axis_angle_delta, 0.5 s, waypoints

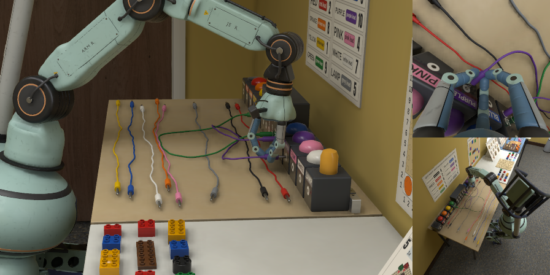R 419 -392 781, -10 3 -99, 8 100 3, 9, tips 0 -13 147, 10 11 145, -3 9 141. Base. Camera -371 -1710 1292, 41 86 -29, 90 -43 1

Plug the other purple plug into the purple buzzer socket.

position: 1.3 -0.5 0.1; rotation: -0.36 -0.93 0.00 11.8; gripper: 2.5; thumb: 0.0 3.2 -2.3; index: -2.9 -2.3 -2.7; middle: 2.0 -2.0 -1.9
base: 0.0 0.0 0.0
